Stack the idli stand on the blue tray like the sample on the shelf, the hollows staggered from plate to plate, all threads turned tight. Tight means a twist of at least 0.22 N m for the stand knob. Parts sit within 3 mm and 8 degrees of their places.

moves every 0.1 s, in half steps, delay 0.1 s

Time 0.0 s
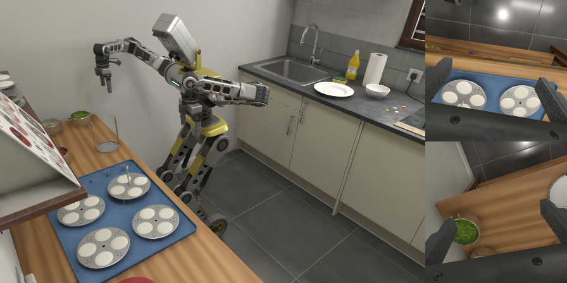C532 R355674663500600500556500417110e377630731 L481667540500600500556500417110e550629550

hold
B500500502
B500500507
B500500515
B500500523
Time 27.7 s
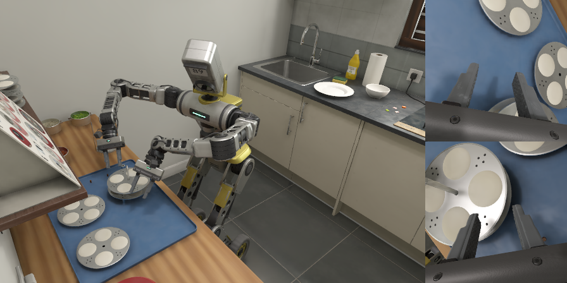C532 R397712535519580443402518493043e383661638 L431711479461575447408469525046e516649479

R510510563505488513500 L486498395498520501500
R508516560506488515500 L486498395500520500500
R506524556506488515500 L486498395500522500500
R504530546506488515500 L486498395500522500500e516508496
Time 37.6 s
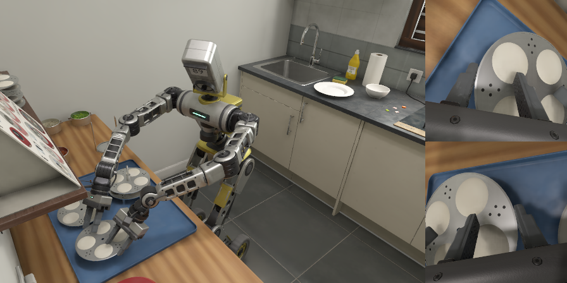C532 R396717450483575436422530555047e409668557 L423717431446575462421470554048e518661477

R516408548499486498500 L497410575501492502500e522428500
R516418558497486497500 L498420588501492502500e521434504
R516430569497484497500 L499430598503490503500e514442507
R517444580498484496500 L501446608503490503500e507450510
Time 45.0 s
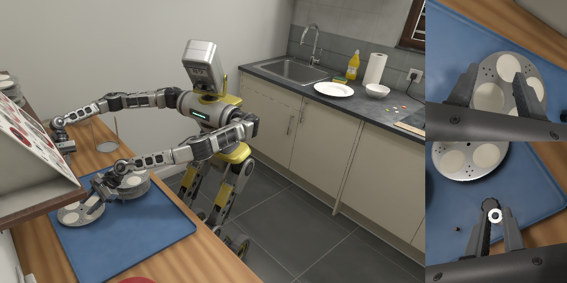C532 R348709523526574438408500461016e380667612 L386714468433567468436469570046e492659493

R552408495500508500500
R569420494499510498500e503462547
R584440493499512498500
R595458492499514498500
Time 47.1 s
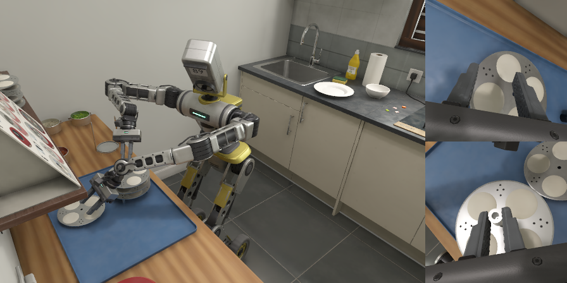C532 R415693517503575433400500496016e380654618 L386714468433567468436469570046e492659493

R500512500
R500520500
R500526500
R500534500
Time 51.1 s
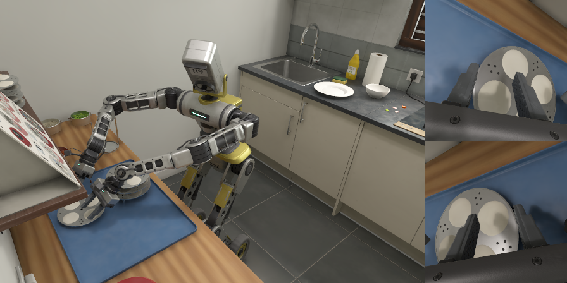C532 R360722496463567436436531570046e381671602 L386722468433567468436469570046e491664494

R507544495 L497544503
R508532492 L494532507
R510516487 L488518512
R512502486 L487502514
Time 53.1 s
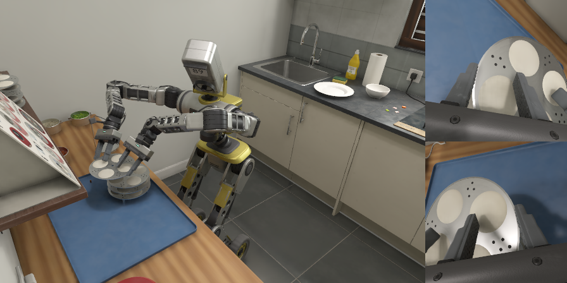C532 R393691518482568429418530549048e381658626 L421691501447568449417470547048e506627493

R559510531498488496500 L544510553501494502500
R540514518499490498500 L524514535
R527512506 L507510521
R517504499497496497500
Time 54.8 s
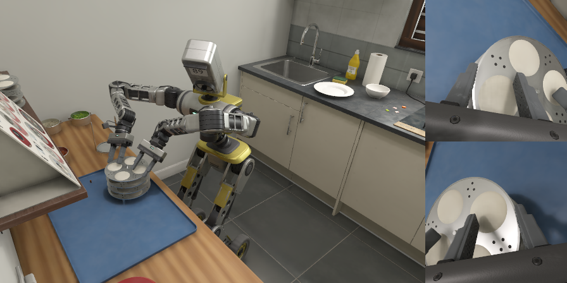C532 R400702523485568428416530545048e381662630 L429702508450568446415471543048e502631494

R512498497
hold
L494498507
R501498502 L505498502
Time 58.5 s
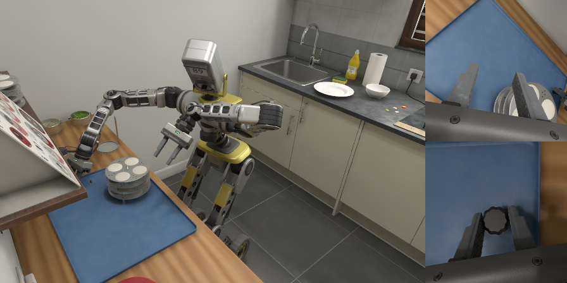C532 R351725516465582455421500561032e380665612 L457669486448567447416469544046e551621487

R517414499
R537408500e501460506
R558414499
R576428500
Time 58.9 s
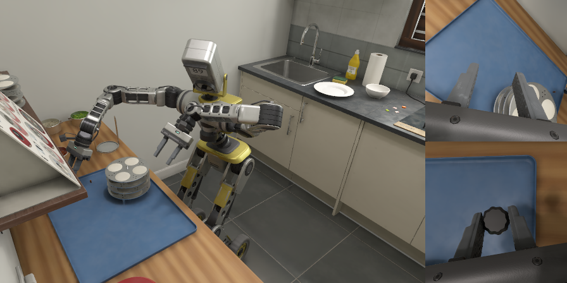C532 R357706516465582454421500561032e380657613 L457669486448567447416469544046e551621487

R589444499
R598458500
R602468500
R604472499e506472473
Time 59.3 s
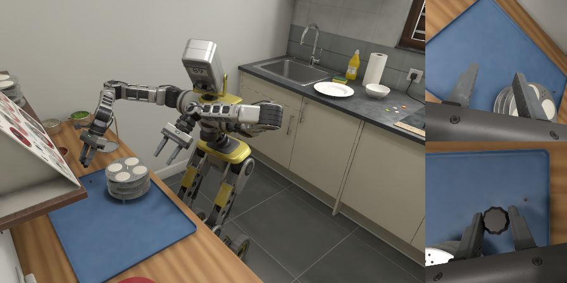C532 R377695516465582455421500561032e380653611 L457669486448567447416469544046e551621487

R606478498
R608480498
R604482499
R593492499
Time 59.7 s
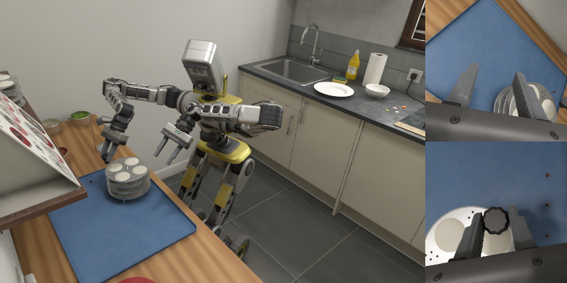C532 R400690516465582455421500561032e383647602 L457669486448567447416469544046e551621487

R578504499
R549514499
R522522500
R504516500
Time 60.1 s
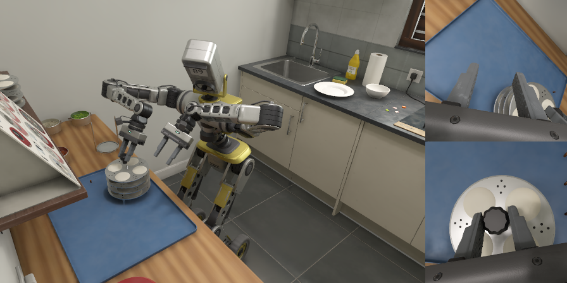C532 R414691516465582455421500561032e385647594 L457669486448567447416469544046e551621487

R502506499
hold
R500500500
hold
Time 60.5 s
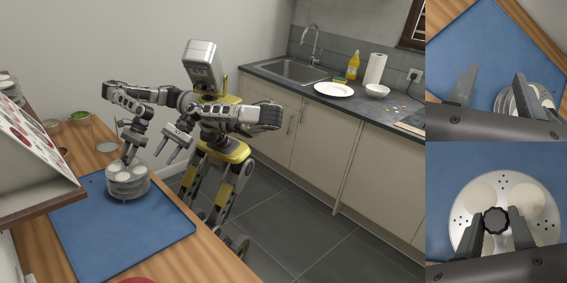C532 R414693516465582455421500561032e385647594 L457669486448567447416469544046e551621487

R499502503
R501504502
R500508500
R500512500
R500516500
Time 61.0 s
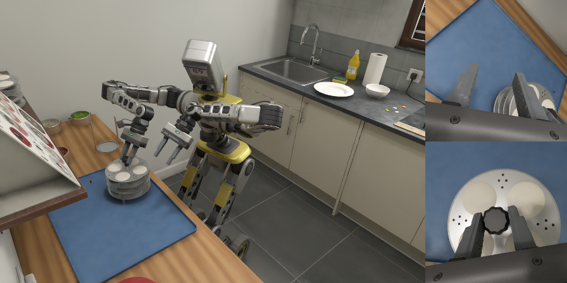C532 R414694516465582455421500561032e384648594 L457669486448567447416469544046e551621487

R500518500
R500512500
hold
hold
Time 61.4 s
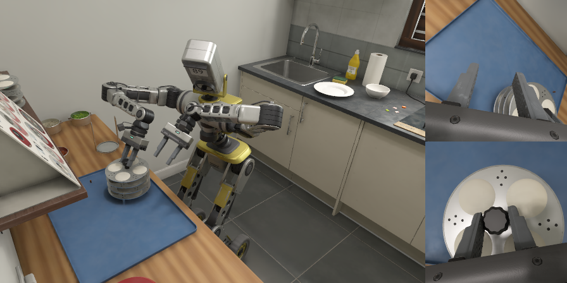C532 R414697516465582455421500561032e384649594 L457669486448567447416469544046e551621487

R500500500500500500518
hold
hold
R500500500
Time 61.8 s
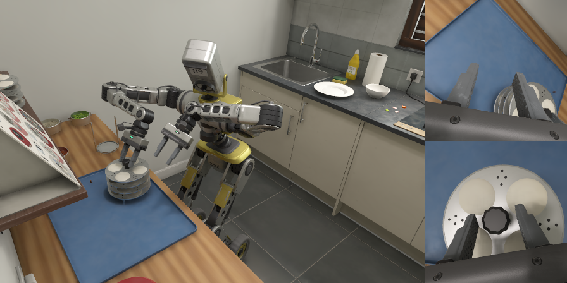C532 R414697516465582455421500561050e384649594 L457669486448567447416469544046e551621487

R500502500512488502500
R500502500531466502500
R501502502547440504500
R503502503554418505500e509482485
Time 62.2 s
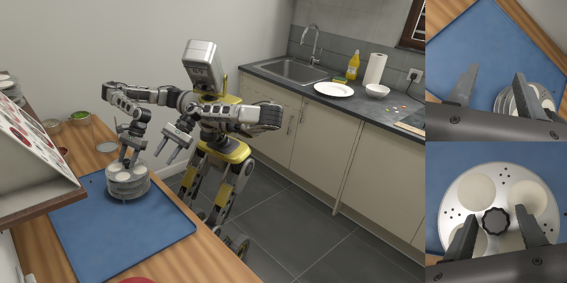C532 R414697517473590465409488539050e385648593 L457669486448567447416469544046e551621487

R503504503554404505500
R502504504548398501500
R502504504543396495500
R502502504539396490500
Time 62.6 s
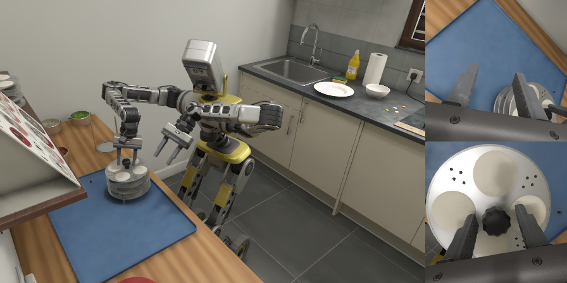C532 R415698517491599488408487462050e387647588 L457669486448567447416469544046e551621487

R503502503530394489500
R503500501517392493500
R500500500506394498500
R500500500500394500500
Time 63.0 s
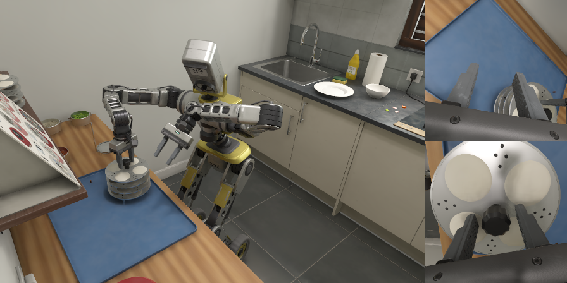C532 R415698518501600500463500407050e388650584 L457669486448567447416469544046e551621487

R500502500499394503500
R498500501499394503500e500500500
R500500500500394500500
R500500500502394499500
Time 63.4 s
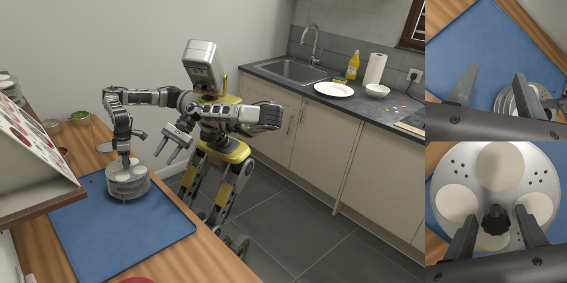C532 R415698518500600500540500408050e388651584 L457669486448567447416469544046e551621487

R500500500500394500500
R500500500500394500500
R500500500500394500500
R500500500501394502500
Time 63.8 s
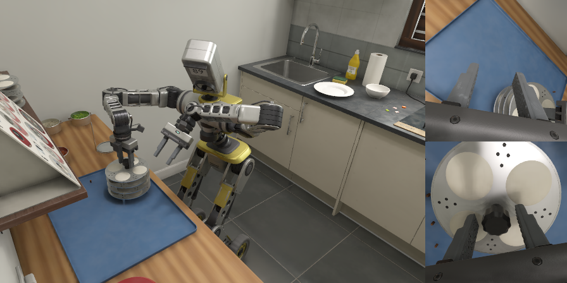C532 R415698518500600500594500465050e388653584 L457669486448567447416469544046e551621487

R500500500500444500473
R500500500500534500500e501490502
R500502500500598500500
R500504500500618500500
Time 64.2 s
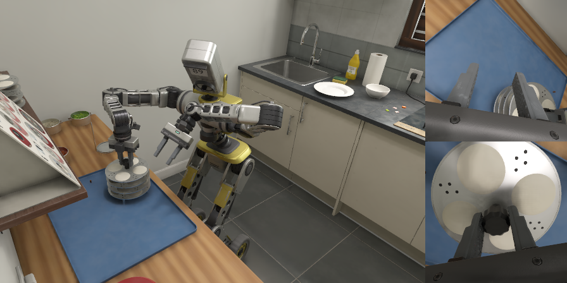C532 R415698518500600500590500456032e388652584 L457669486448567447416469544046e551621487

R500506500500620500500
R500508500500620500500
R500508500500620500500
R500508500500620500500
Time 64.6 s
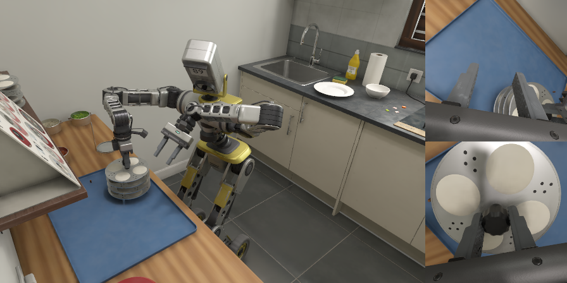C532 R415698518500600500522500402032e388651584 L457669486448567447416469544046e551621487

R500508500500620500500e501490502
R500508500500620500500e501490502
R500508500500620500500e501492502
R500508500500618500500e501492502
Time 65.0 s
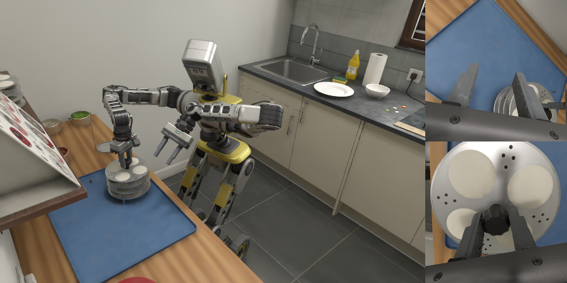C532 R415698518500600500437500422032e388649584 L457669486448567447416469544046e551621487

R500508500500618500500e501492502
R500508500498620501500e501492502
R499508498498620501500e501492502
R499508498500620500500e501494502
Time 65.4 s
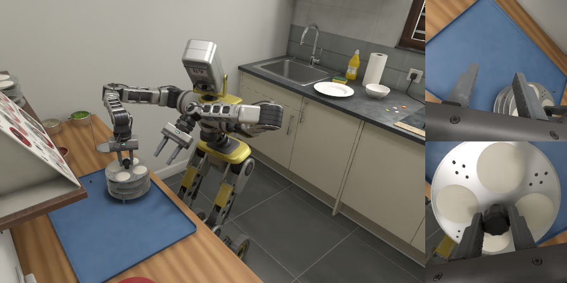C532 R415698518500600500400500500032e388647585 L457669486448567447416469544046e551621487

R499508498500620500500e501494502
R500508500498620501500e502488504
R500508500498620501500
R500508500500620500500
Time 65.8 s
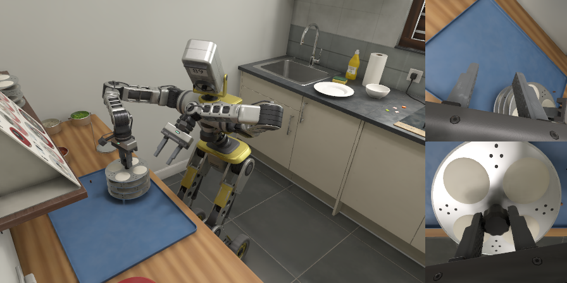C532 R415698518500600500438500578032e389644585 L457669486448567447416469544046e551621487

R499508498500620500500
R499508498500620500500
R500508500500620500500
R500508500500618500500
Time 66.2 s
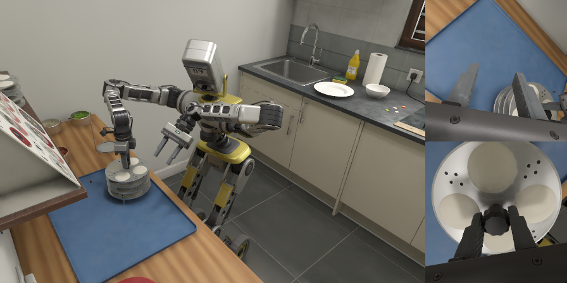C532 R415698518500600500523500597032e390642585 L457669487448567447416469544046e551621487

R500508500500592500500e503486503
R500508500500546500500
hold
hold
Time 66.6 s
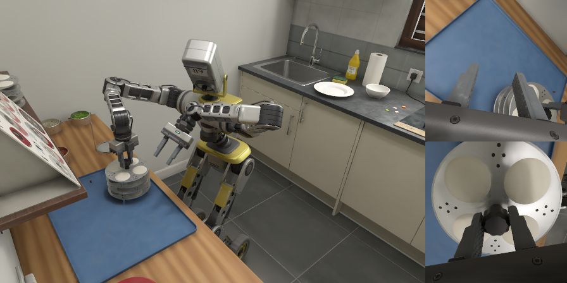C532 R415698518500600500561500579032e390640585 L457669486448567447416469544046e551621487

R500506500500450500514
R500504500500400500500
R500502500500380500500
R500496500500380500500
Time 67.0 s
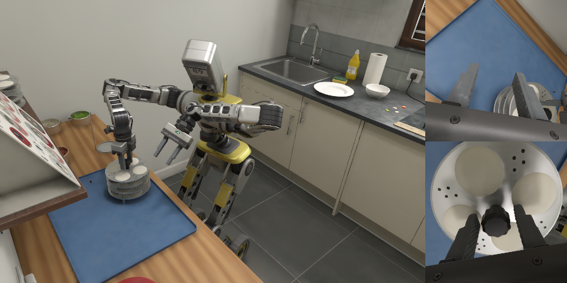C532 R415699518500600500507500600046e389642585 L457669486448567447416469544046e551621487

R498496501500380500500
R497500499500380500500
R500500500500380500500e499506498
R502500499500380500500
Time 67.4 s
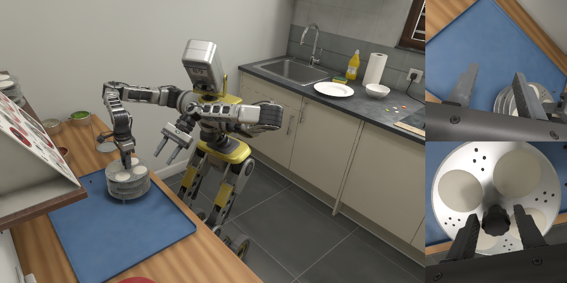C532 R415698518500600500426500567046e389645585 L457669486448567447416469544046e551621487

R502500499500380500500
R500502500500382500500
R498500501500382500500
R500500500500380500500
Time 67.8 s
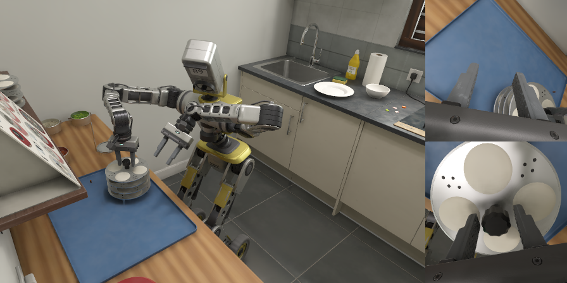C532 R415698518500600500401500485046e388648585 L457669486448567447416469544046e551621487

R500500500500380500500
R500500500500380500500e499506498
R500500500500380500500
R500500500500380500500
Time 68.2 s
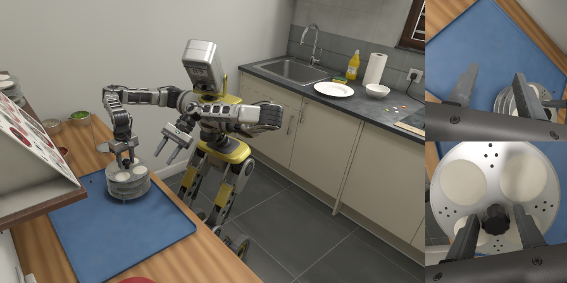C532 R415698518500600500451500413046e388650584 L457669486448567447416469544046e551621487

R500502500500382500500
R500500500500382500500
R500500500500380500500e501502497
R500500500501380502500
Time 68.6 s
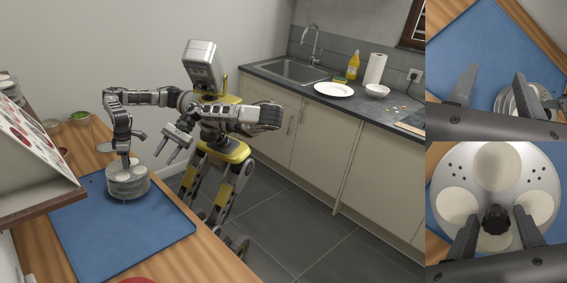C532 R415698518500600500537500407046e388651584 L457669486448567447416469544046e551621487

R500500500501380502500
R500500500500380500500
R500500500500380500500
R500500500500398500477
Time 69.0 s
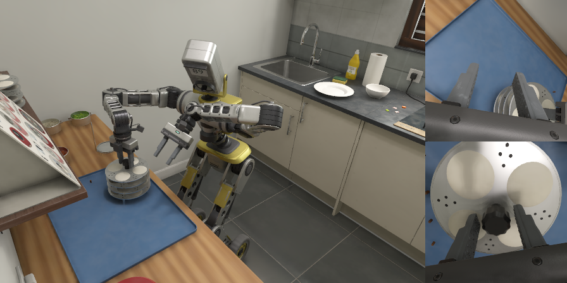C532 R415698518500600499596500471046e387653584 L457669486448567447416469544046e551621487

R500500500500480500500
R500502500500570500500
R500504500500612500500e502488499
R500504500500618500500
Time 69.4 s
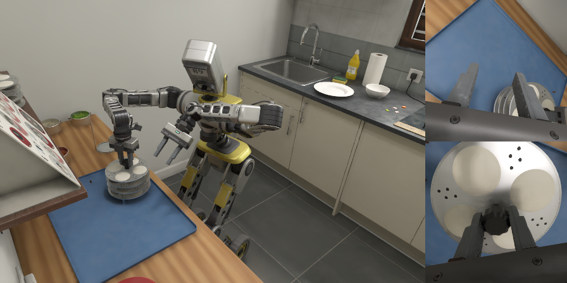C532 R415698518500600499584500446032e388653584 L457669486448567447416469544046e551621487

R500506500500620500500
R500508500500620500500
R500510500500620500500
R500510500499620498500e501492502
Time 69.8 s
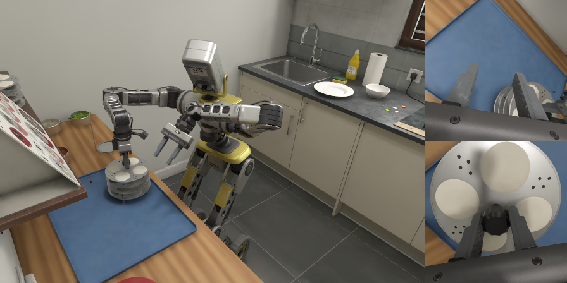C532 R415698518499600500511500401032e388651584 L457669487448567447416469544046e551621487

R500510500499620498500
R500510500500620500500
R500510500500620500500
R500510500500620500500
